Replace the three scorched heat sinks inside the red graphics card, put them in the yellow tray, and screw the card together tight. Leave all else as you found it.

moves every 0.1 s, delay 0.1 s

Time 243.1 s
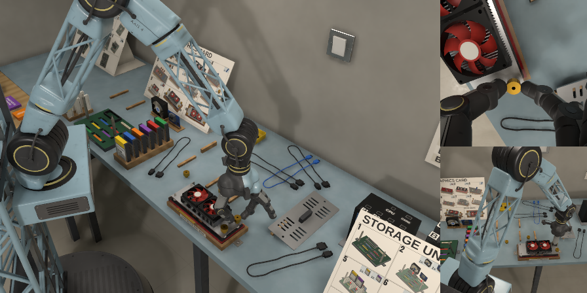C538 R512732460500600500594500535019t500478676i530608670m500520678r470599675e438575481

R499487499500499500500
R499487498500496500500t500495500i500502498m500504500r500503498
R499492496500494500500t500492500i500507494m500508500r500514491
R499496495500492500500t500489500i500510493m500511500r500519487
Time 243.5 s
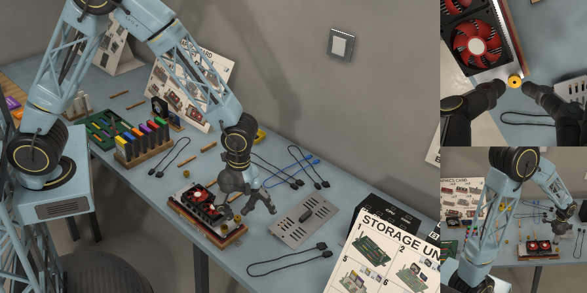C538 R512727459500600500592500539027t500474676i530609669m500524678r470603672e435573480

R498498495500492500500t500488500i500513490m500512500r500516489
R498499495500492500500t500488500i500510492m500512500r500512491
R499500495500492501500t500488500m500511500r500508494
R499499495500492501500t500488500m500511500r500505496
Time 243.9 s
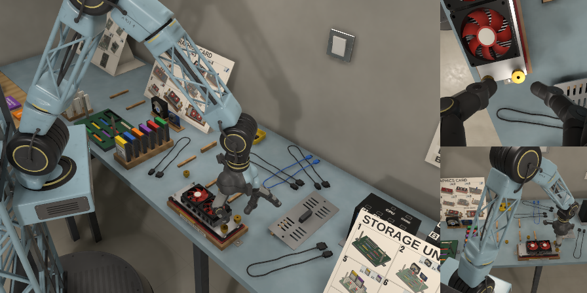C538 R511727457500600500587500550055t500460676i530620661m500539678r470622659e434573478

R498499495500492500500t500488500i500505496m500511500
R498499495500492500500t500489500m500510500
R498500495500492500500i500503497r500502498
R499501495500492500500m500503500
